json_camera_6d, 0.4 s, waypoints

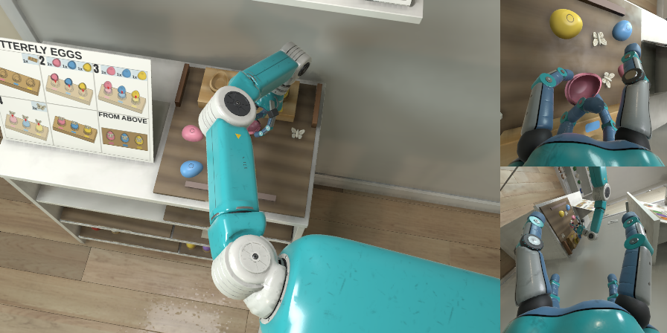R 539 -54 946, -95 -4 32, 4 -100 1, 126, tips 0 -73 123, 72 0 123, 0 72 123, -72 0 123. L 2 -111 1306, -48 68 55, -60 21 -77, 45, tips 0 76 123, 29 0 125, 0 17 79, -27 0 125. Base. Camera 1221, 1 -40 -92
{"right": {"position": [0.539, -0.054, 0.946], "rotation": [-0.319, -0.028, -0.947, 0.044, -0.999, 0.015], "gripper": 0.126, "thumb": [0.000, -0.073, 0.123], "index": [0.072, 0.000, 0.123], "middle": [0.000, 0.072, 0.123], "ring": [-0.072, 0.000, 0.123]}, "left": {"position": [0.002, -0.111, 1.306], "rotation": [0.643, 0.700, -0.311, -0.600, 0.207, -0.773], "gripper": 0.045, "thumb": [0.000, 0.076, 0.123], "index": [0.029, 0.000, 0.125], "middle": [0.000, 0.017, 0.079], "ring": [-0.027, 0.000, 0.125]}, "base": [0.000, 0.000, 0.000]}

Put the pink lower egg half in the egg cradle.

{"right": {"position": [0.539, -0.054, 0.946], "rotation": [-0.319, -0.027, -0.947, 0.044, -0.999, 0.013], "gripper": 0.126, "thumb": [0.000, -0.073, 0.123], "index": [0.072, 0.000, 0.123], "middle": [0.000, 0.072, 0.123], "ring": [-0.072, 0.000, 0.123]}, "left": {"position": [-0.013, -0.143, 1.295], "rotation": [0.335, 0.859, -0.387, -0.740, -0.014, -0.673], "gripper": 0.045, "thumb": [0.000, 0.076, 0.123], "index": [0.019, 0.000, 0.122], "middle": [0.000, 0.017, 0.079], "ring": [-0.017, 0.000, 0.122]}, "base": [0.000, 0.000, 0.000]}
